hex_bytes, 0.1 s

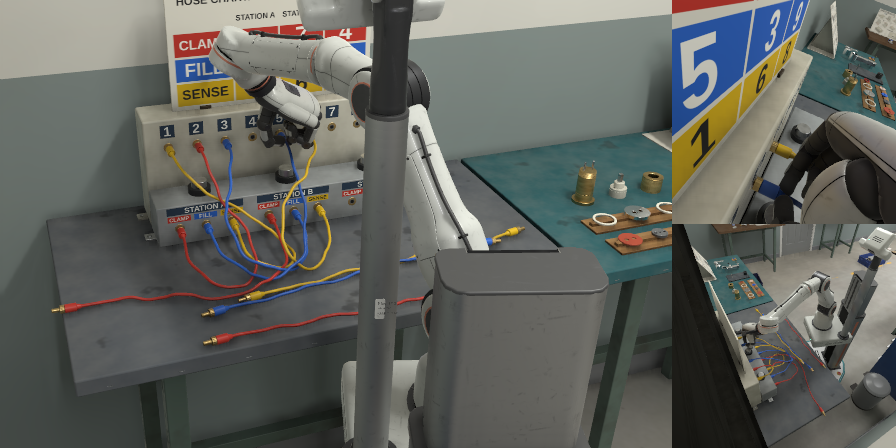R -93 761 1696, -14 96 25, 94 4 35, 0, tips 24 55 154, 26 77 156, 9 62 98, -14 57 88, -30 56 79. Base. Camera 926, 1 49 87, 100 -2 0

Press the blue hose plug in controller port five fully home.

8247F2808800800800FFF8008008008008008008017FF7E87FA8067EE7FF8077EA800800800
